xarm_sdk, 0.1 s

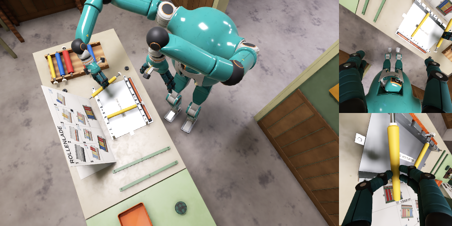R 486 -344 114, 12 49 -86, 2 87 50, 12, tips 0 -14 145, 12 15 147, -12 15 146. L 439 -18 399, 0 0 -100, 0 -100 0, 126, tips 0 75 145, 12 -74 147, -12 -74 147. Base. Camera 843 251 1147, -37 -17 -91, -55 83 7
right.set_servo_cartesian([485.7, -343.5, 114.1, 150.1, 5.4, 175.7])
right.set_gripper_position(79)
right.move_thumb(0.0, -14.2, 144.6)
right.move_index(11.5, 14.7, 146.5)
right.move_middle(-11.5, 14.7, 146.4)
left.set_servo_cartesian([438.6, -18.1, 399.3, 180.0, 0.1, 0.0])
left.set_gripper_position(850)
left.move_thumb(0.0, 75.1, 145.4)
left.move_index(11.5, -74.0, 146.6)
left.move_middle(-11.5, -74.0, 146.6)
base.move(0.0, 0.0, 0.0)

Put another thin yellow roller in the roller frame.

right.set_servo_cartesian([499.5, -279.5, 113.5, 144.3, 3.5, 162.8])
right.set_gripper_position(0)
right.move_thumb(0.0, 5.0, 135.2)
right.move_index(11.5, -1.2, 139.9)
right.move_middle(-11.5, -1.3, 139.8)
left.set_servo_cartesian([438.5, -18.0, 399.5, 180.0, 0.1, 0.0])
